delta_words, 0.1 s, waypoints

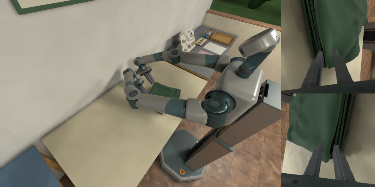R 172 869 914, 62 72 -33, -65 70 30, 24. L 98 869 749, 64 72 -28, 65 -70 -30, 24. Base. Camera 955, 4 75 66, 100 -5 0

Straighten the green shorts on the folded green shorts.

R left 2 up 8 away 1 tipaway 1 tipleft 2 L left 2 up 8 away 1 tipaway 1 tipleft 2
